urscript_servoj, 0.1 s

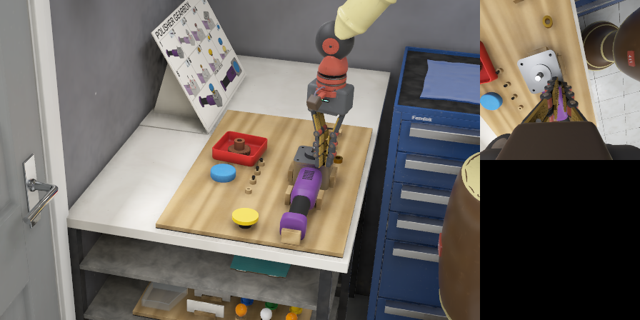R joints 6 2 34 108 0 36 101, 476 -48 96, -1 0 -100, -95 31 1, 6. Torso joints 258. Base. Camera 385 1549 943, 15 -87 -48, -98 -19 2
servoj([0.1121, 0.0350, 0.6009, 1.8904, 0.0057, 0.6198, 1.7667])
rq_move(243)
set_torso([0.258])
set_base([0.000, 0.000, 0.0000])

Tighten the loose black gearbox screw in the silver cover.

servoj([0.1143, 0.0384, 0.6014, 1.8854, -0.0023, 0.6148, 2.2946])
rq_move(255)
